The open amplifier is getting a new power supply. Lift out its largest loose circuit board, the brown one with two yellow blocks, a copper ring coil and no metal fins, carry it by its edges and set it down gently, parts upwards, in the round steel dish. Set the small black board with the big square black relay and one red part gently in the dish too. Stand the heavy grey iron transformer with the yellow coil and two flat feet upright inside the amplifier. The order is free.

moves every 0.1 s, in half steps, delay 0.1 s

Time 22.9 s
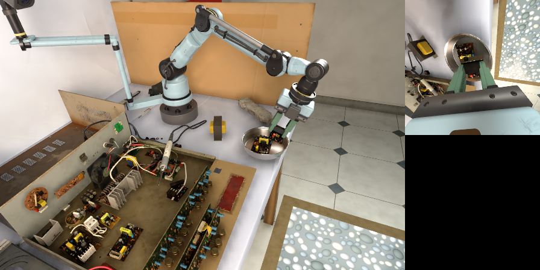C536 R548618413467593513587536465033

hold
R500512500
R500528502
R500536502
R500538500
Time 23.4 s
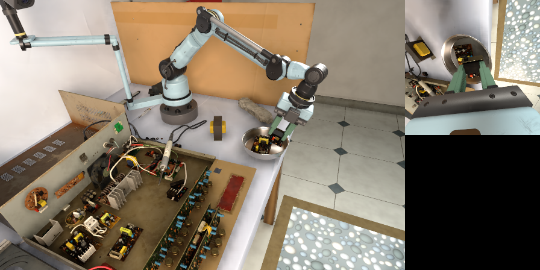C536 R548622413467593513587536465033

R500528500
R500518500
R502512500
R502510498500500500510
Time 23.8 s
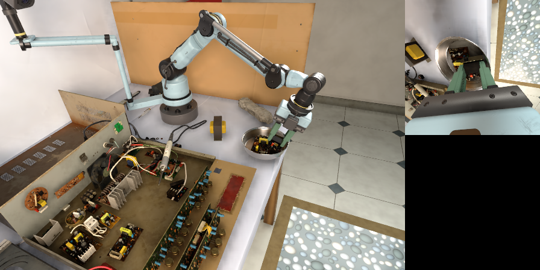C536 R548627413466593513586536465033

R502506498500498500504
hold
hold
R502500498500500498500
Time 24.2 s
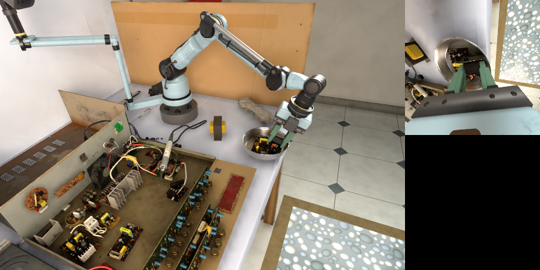C536 R548628413466593513586537465036

R500500500
hold
hold
hold
R506482497
